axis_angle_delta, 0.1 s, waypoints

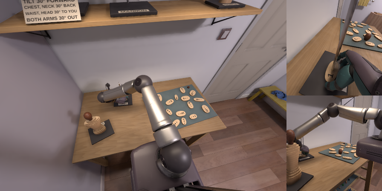R 617 200 28, 44 -4 -90, -9 -100 0, 50, tips 16 2 124, 15 90 125, 6 45 63, -10 42 56, -22 42 51. Base. Camera 17 139 806, 60 -13 -79, -21 -98 0

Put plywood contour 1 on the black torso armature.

position: 0.0 0.0 -0.1; gripper: 5.9; thumb: 0.0 -1.0 0.0; index: 0.0 1.0 0.0; middle: 0.0 0.0 0.3; ring: 0.0 0.0 0.1; little: 0.1 -0.2 0.1
base: 0.0 0.0 0.0
